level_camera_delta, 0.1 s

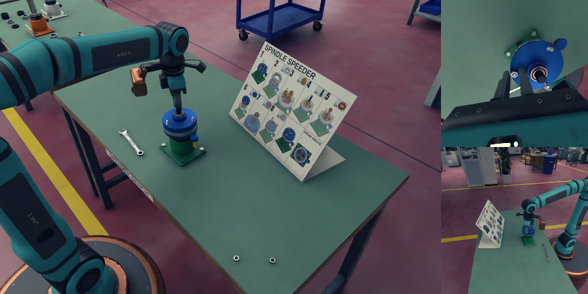R -143 632 920, 0 100 0, 29 0 -96, 19. Camera 789, 0 66 75, 100 1 0

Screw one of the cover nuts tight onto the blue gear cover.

R500499500500500500489
